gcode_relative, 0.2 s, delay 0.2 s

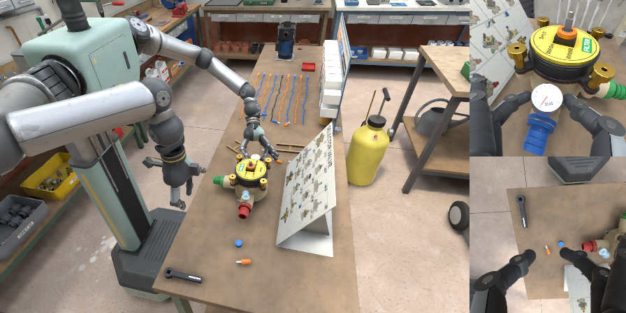R 451 -297 290, 1 0 -100, -1 100 0, 32, tips 0 -26 145, 23 98 133, 0 24 147, -23 103 129. L 581 103 113, 20 -85 -49, -97 -24 0, 41, tips 0 30 144, 23 -89 140, 0 -29 147, -23 -89 140. Base. Camera 724 -735 857, -20 73 -65, 97 23 -5

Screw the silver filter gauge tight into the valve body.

T1 G91 G1 X0.0 Y0.0 Z0.0 A0.0 B0.0 C0.0 S32.2
T2 G91 G1 X-1.5 Y-0.8 Z0.3 A-0.2 B0.4 C9.6 S28.6
T2 M100 (thumb) 0.0 -4.3 -1.9
T2 M100 (index) 0.0 2.0 2.3
T2 M100 (middle) 0.0 10.2 -3.0
T2 M100 (ring) 0.0 4.5 3.9
